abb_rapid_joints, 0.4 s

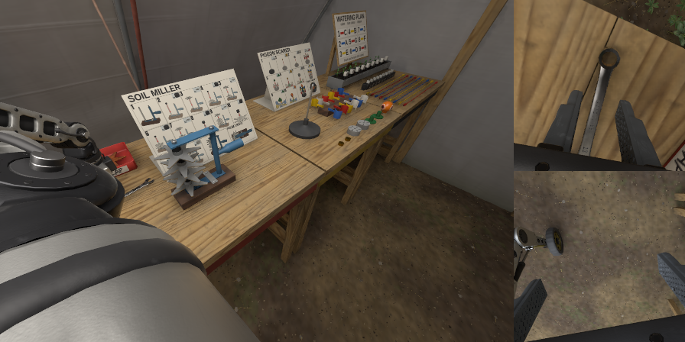R joints 105 15 72 109 71 98 52, 160 -553 1091, 0 0 -100, 0 -100 0, 110. L joints 55 118 -105 87 -65 46 140, 92 654 838, 0 0 -100, -6 100 0, 34. Torso joints 420. Base. Head 43 43. Camera 101 56 1299, 54 50 -68, 68 -74 0
T_ROB_R: MoveAbsJ [105.4,15.0,72.1,109.5,71.2,97.5,51.9], vmax, fine, tool0;
T_ROB_R: g_MoveTo 110.0;
T_ROB_L: MoveAbsJ [54.7,117.7,-105.0,87.1,-65.2,46.4,140.3], vmax, fine, tool0;
T_ROB_L: g_MoveTo 34.0;
Set_torso [420.2];
Set_base [0.0,0.0,0.0];
Set_head [42.5,42.8];

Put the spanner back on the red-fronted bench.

T_ROB_L: MoveAbsJ [53.2,126.6,-92.4,91.6,-66.2,58.5,140.9], vmax, fine, tool0;
Set_head [42.4,42.8];
